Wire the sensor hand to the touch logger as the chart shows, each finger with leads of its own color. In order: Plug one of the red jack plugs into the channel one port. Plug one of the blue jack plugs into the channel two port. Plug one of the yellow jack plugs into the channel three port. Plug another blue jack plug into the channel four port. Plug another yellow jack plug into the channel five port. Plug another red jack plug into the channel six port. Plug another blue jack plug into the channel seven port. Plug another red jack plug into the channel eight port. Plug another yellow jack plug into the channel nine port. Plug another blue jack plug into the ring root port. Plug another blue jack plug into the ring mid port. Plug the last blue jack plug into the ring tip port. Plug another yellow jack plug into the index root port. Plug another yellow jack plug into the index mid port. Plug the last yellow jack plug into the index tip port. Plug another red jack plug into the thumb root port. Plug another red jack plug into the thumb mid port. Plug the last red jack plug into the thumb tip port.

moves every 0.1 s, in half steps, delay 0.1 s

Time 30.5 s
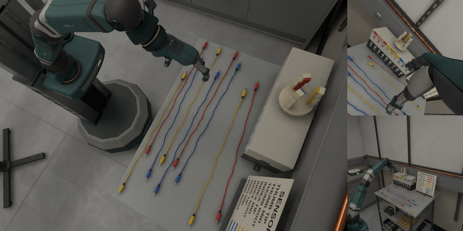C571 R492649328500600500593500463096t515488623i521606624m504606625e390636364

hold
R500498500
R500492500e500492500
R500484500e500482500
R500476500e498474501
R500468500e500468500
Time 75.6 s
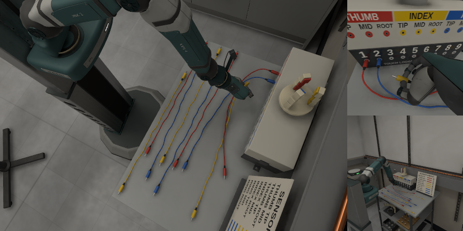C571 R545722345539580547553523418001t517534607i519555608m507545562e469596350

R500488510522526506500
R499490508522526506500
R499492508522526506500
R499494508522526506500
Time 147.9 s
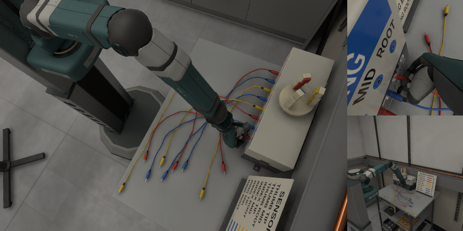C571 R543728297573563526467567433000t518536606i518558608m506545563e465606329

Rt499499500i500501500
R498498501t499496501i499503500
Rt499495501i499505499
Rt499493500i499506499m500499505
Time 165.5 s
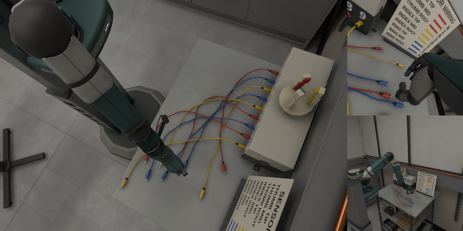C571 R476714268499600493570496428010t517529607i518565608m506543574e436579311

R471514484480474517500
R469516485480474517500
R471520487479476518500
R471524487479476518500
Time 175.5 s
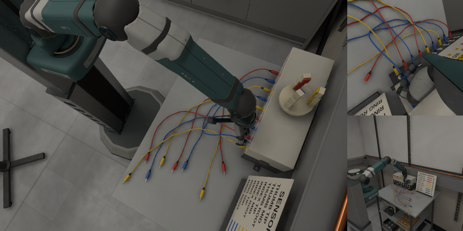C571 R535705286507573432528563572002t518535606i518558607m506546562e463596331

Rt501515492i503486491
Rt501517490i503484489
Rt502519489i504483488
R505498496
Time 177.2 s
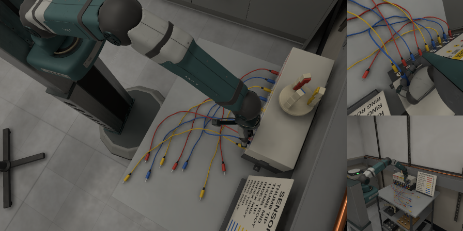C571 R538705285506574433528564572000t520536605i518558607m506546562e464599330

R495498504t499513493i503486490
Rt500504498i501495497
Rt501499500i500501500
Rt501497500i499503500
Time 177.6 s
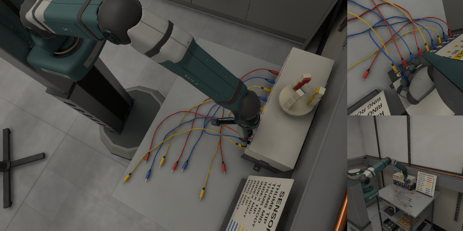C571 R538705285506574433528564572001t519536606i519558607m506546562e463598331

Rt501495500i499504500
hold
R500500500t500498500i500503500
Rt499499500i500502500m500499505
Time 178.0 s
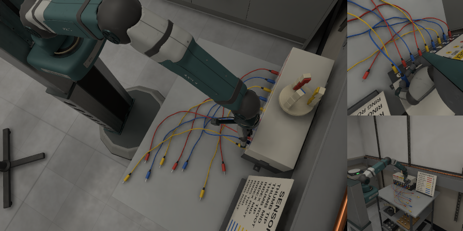C571 R538705285506574433528564572008t520531606i518562608m506546562e463598331

R498498501t498499500m500498507
R492488513500498500500m500499506
R480474527t499499501i500501500m500500506
R458458538t499500501m500500505
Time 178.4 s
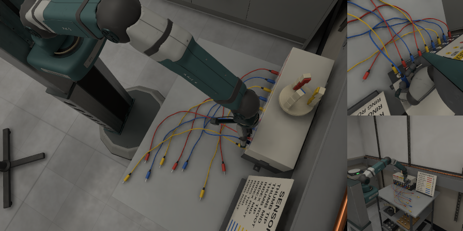C571 R536703287507574433527564572009t518530606i518564608m506544569e462593332

R438448540500504497500
R423458526500514493500
R414476508500524490500m500500501
R419494490502532489500
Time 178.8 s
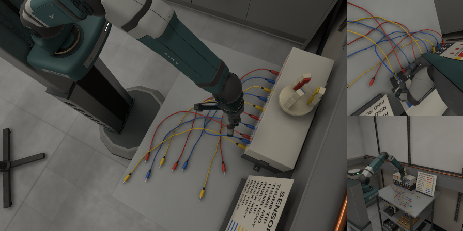C571 R522694293506573432535562570010t518530607i518565608m506544574e452576336

R426508480503534488500
R435516475503534488500
R438518473503534488500
R440518472502534486500
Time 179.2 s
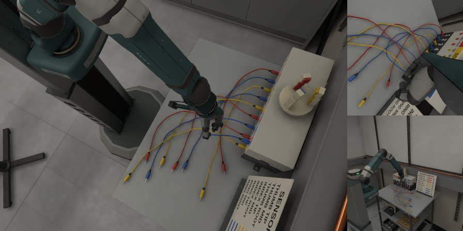C571 R506696289496574433557557559010t518530607i518565608m506544574e446571333

R443520472502534486500
R443520472502534486500
R442520471502534486500
R443518470501532484500
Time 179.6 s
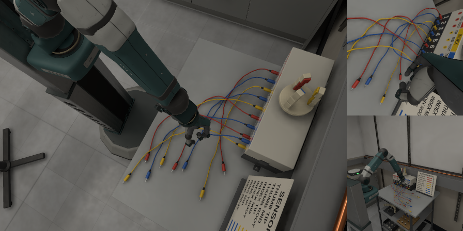C571 R494700284487576437576549543010t518530607i518565608m506544574e442570328

R444518471501532484500
R444520471501532484500
R444520471501532484500
R443520472502534486500
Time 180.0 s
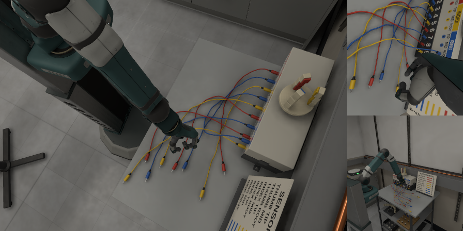C571 R482705278480579442589539522010t518530607i518565608m506544574e439571323

R443520472501534484500
R444520471501532484500
R446518473501532484500
R443518472501532484500
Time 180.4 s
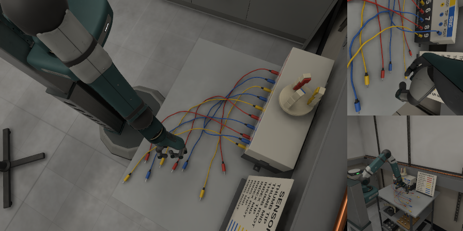C571 R470709272476582448596528499010t518530607i518565608m506544574e435573317

R443520472498532484500
R443522472498532484500
R443524472500532483500
R444530471498532484500
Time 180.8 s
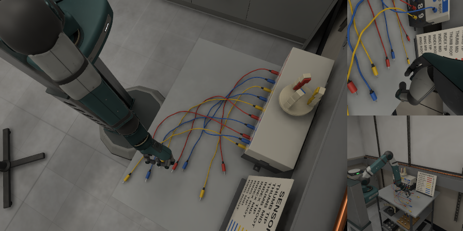C571 R460713267475585454596517479010t518530607i518565608m506544574e432576311

R443536472498532484500
R444550474497532482500
R448564476498528484500
R465564483497518490500
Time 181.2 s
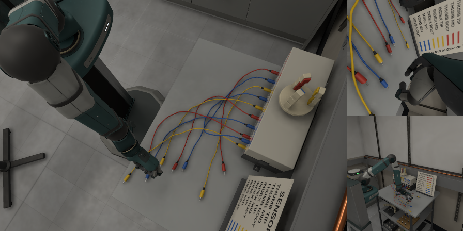C571 R447723261476588460588503453010t518530607i518565608m506544574e428588299

R484552492499508496500
R493530497499504498500
hold
hold
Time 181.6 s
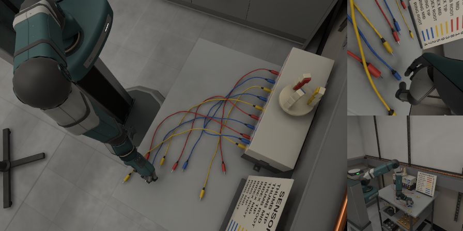C571 R443732259476589461585500448010t518530607i518565608m506544574e428596295

hold
R512510506498494501500
R521520512497490502500
R516526508
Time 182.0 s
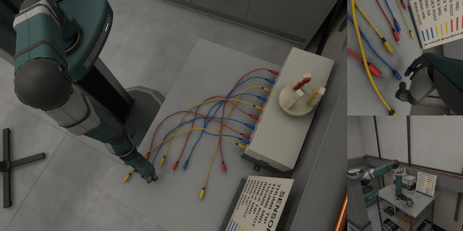C571 R444733260477589460586500449010t518530607i518565608m506544574e429597295

R507524503
R501518502
R501512502
R501508502
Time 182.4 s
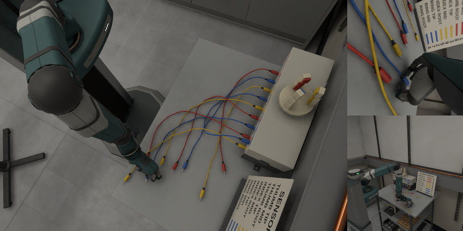C571 R446738261477588459587500452009t517530606i518565607m506544574e431602294

R501508502501500502500
Rt501505500i500496501
R498506501
hold
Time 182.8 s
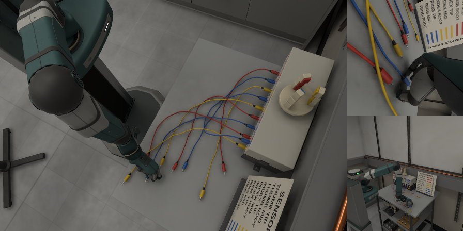C571 R447738261478588459588500452007t517532606i518563607m506544574e431602294

Ri501496501
Ri500496501
Rt500497501i500498501
Rt501504497i501495497m500500499
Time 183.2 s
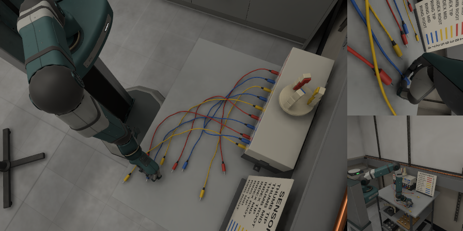C571 R447738261478588459587500452003t517534606i518560607m506544574e431602294

Rt502513493i502488493m500500497
Rt503519489i504484490
Rt502517490m500500497
Rt503518490i504482491m500500497
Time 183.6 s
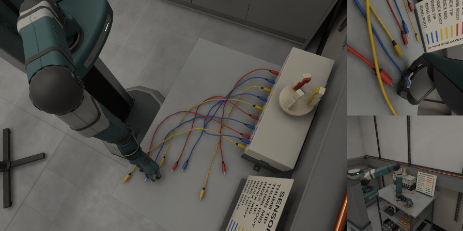C571 R447738261477588459587500452001t518536605i518559606m507544571e431602294

Ri504482490m500500497
Rt502518490m500500497
Rt502518489m500500497
hold
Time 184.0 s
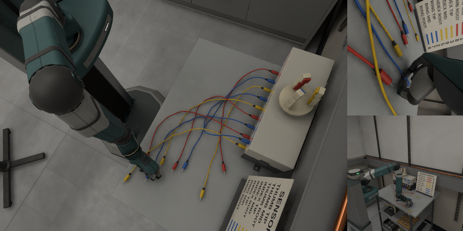C571 R447738261478588459588500452001t518536605i518559607m507544567e431602294

R498498501m500500497
R498484501
R503456508500496503500t502517490i504484490m500500497
R510424520501492504500t501513492i503487492m500501498
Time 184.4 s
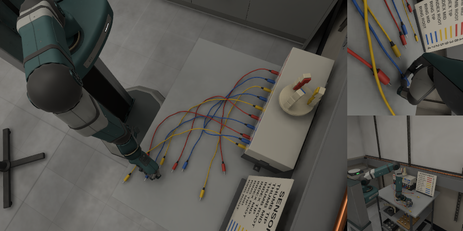C571 R447734262477588459588501453001t518535606i518558607m507544564e431597296

R520412538500484507500t501509495i502491495m500501498
R530418552501476512500
R539432561501470514500t501511494i502489494
R541448564501468514500t501513493i503488493
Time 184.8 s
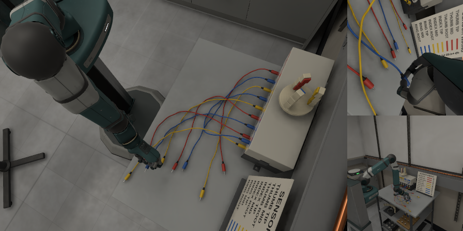C571 R453716272478586455594508468001t518536606i518558607m507545562e432579308

R544458564501468514500t501515491i503486491
R545464562502466516500t501516490i501484489
R544468557501466514500t503516490i498483488m500500501
R546472556501466514500
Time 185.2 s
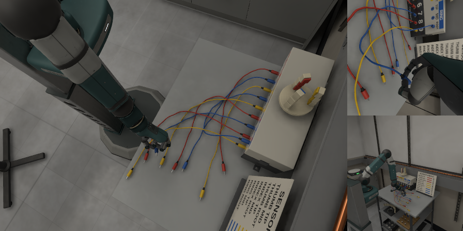C571 R462708285480584449598519492000t516537605i520558608m507545562e434570320

R546474553501466514500
R546476550498466514500
R547480548498466514500
R547482545498466514500t504513493i503486490m500500499
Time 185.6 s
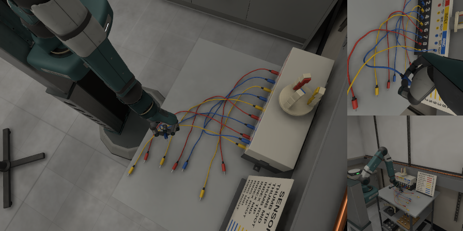C571 R470703294484581444595528514000t517537605i519558607m507545563e436565328

R549482541498468514500t503509496i502489493m500501498
R551484537498468514500t502505498i501492495
R552488534499466516500m499500500
R552490531496466515500t501507497i502491495m500499501
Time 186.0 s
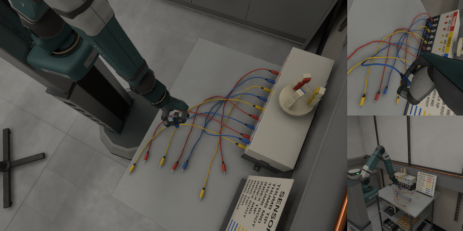C571 R481699302491578439583540538001t518536605i518558607m506546561e438562337

R557492528496466515500t501510495i502490493
R561494523496468515500t502512494i503488492
R565498517496468515500t502514493i503486491
R568500512496468515500t502516491i504485489
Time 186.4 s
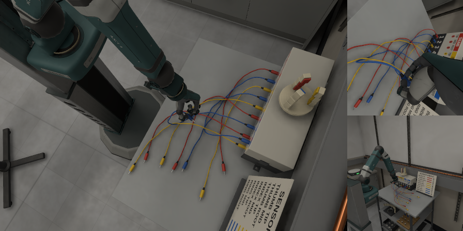C571 R493698306497576435569549554000t518536605i518558607m507545562e441563340

R578504505496468515500t502518490i504483488
R588510495496470515500
R595514485498474514500t502519489i504481487
R598518476498478511500
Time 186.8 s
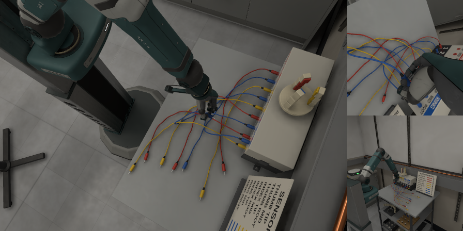C571 R513700306504574433546558567000t519537605i519558607m507545562e452573340

R595520471497484507500
R587522467498490504500
R572518470
R553514474
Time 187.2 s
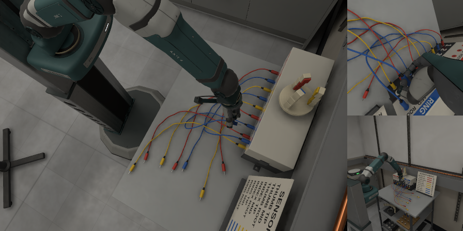C571 R532704299506574433537560570000t518537605i519558607m507545562e461587337

R531508485
R513502493
Rt502517491i504482488
Rt501513494i503486491
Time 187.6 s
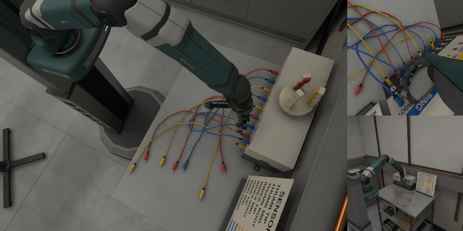C571 R536705297507574433538560570000t518537605i519558607m507545562e463591336

Rt500509497i502489494m500501499
Rt500507497i502490494
R503502498499494506500
R507504493501484514500m500500501
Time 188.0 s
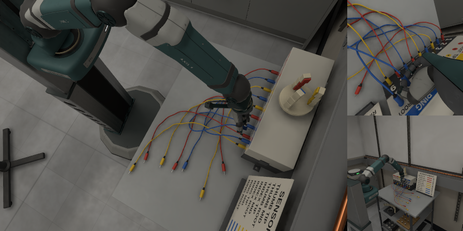C571 R536705297507574433537561570001t518536606i518558608m507546561e463591336

R507504490501484514500
hold
hold
hold
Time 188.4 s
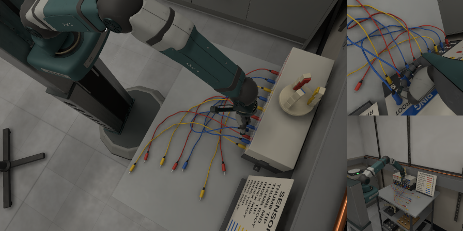C571 R537706296507574434527563573001t518536606i518558608m507546562e464595335

hold
R501498502500502497500
R500496503500504497500
R503498500500504497500
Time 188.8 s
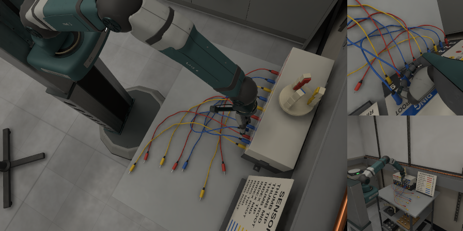C571 R537706296507574433528562573001t518536606i518558608m507546562e464594336

R508500497
R511500495
R509500496
R506498498
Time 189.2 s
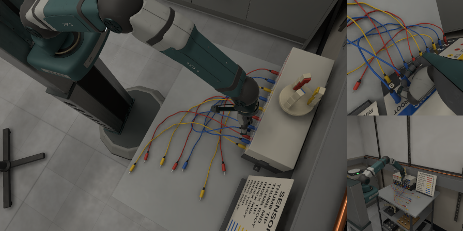C571 R539706295507574433529562573001t518536606i518558608m507546562e464595335

R506496501
R507494503
R507494503t501510495i503488492
Rt500512494i503487491
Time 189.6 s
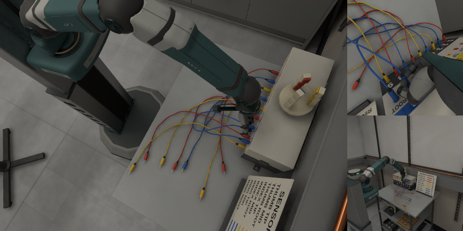C571 R540705296507574434529562573001t518536606i518558608m507546562e465596336

R503498500t500514493i503485490
R503498500t501516491i504483488
Rt501518490i504482487
Rt501519489i504481486
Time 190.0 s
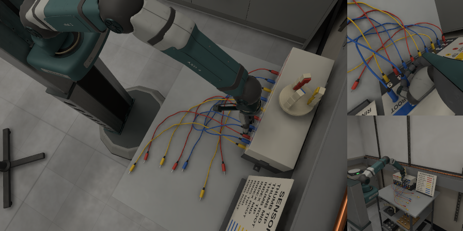C571 R540705296507574434530562573001t519536606i519558607m507546562e465596336

R508498497
R513500493
R516498491
R515498489
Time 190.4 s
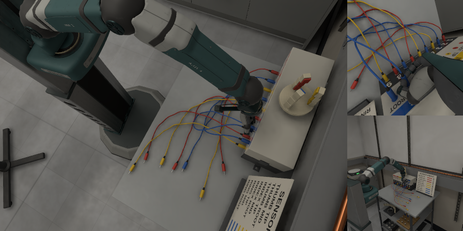C571 R541705295506575434529562573001t519536606i518558607m507546562e465597335

R516494488
R516494488
R516496491
R514498495
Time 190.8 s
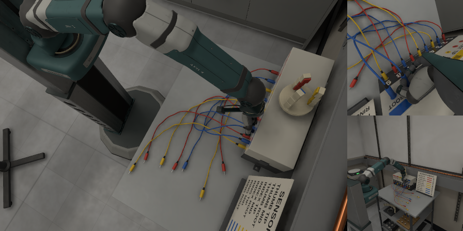C571 R543705294507575434529562573000t520536606i518558607m507546562e466599335

hold
hold
R506498498
R501498502500500500500
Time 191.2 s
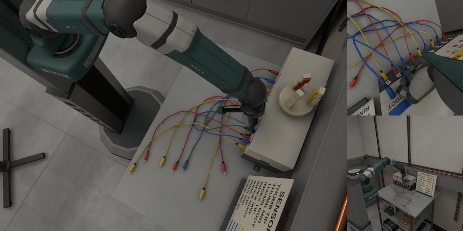C571 R543705294507574434529562573000t520536606i518558608m507546562e466599335

R500498503
R498500504t499514493i504484489
R497500502t500505498i501494497
Rt501499500i500501500
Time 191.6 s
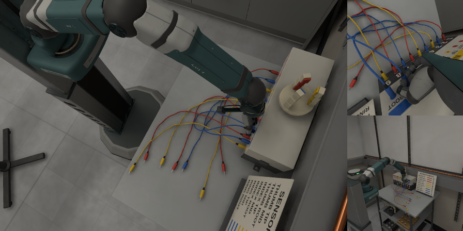C571 R542705294507575434529562573001t519536606i518558608m507546562e466598335

Rt501497500i500503500
R498500501t500495500i499505500
hold
hold
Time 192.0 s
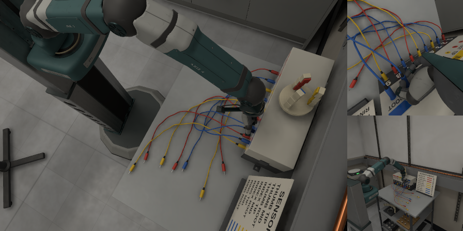C571 R542705295507575434529562573008t520531606i518562608m507546562e466598335

Rt499499500i500502500m500499505
R498498501m500499506
R492488513500498500500t499499500m500500506
R482474526t499499500m500500506
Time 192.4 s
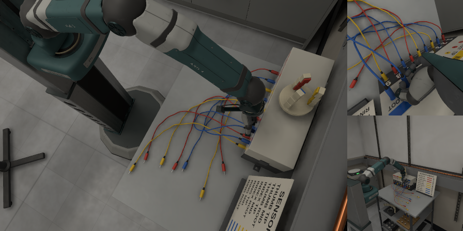C571 R542704296507575434529562573009t519530606i518564608m507545568e465596336

R460458537500500497500m500499505
R440450536499506496500t499500500m500499504
R431460521501516492500
R430480499502528489500
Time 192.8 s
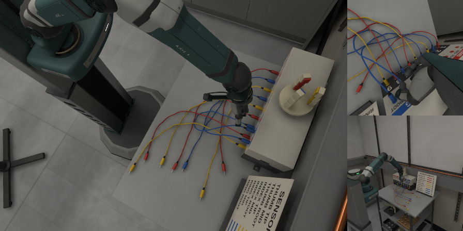C571 R530695302507574433535561571009t518530606i518564608m507544573e457580340

R439498485503532488500m500500501
R451508476503532488500
R456514473502534486500
R459516471504534485500
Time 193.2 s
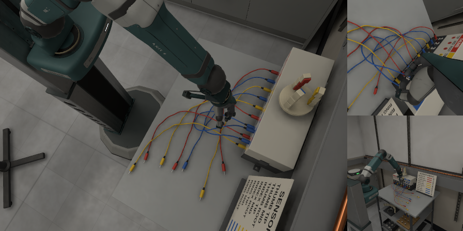C571 R518696298498576435557554561009t518530606i518564608m507544574e452574338

R463518470504532485500
R465520469504532485500
R465520469504532485500
R462520468504530485500
